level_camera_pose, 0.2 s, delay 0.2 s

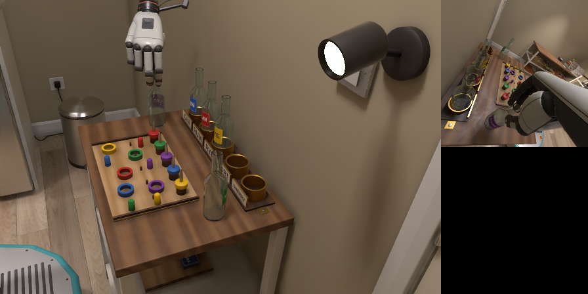R -179 520 1134, -2 100 -2, 6 -2 -100, 22, tips 21 40 176, 34 85 178, 9 83 178, -14 57 94, -30 55 84. Base. Camera 690, 3 56 83, 100 -5 0
R455630533498600498506498400022t500500500i500500500m500500500r500500500l500500500 B500500500

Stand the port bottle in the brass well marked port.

R455630533498600498506498400016i500494500m500493500
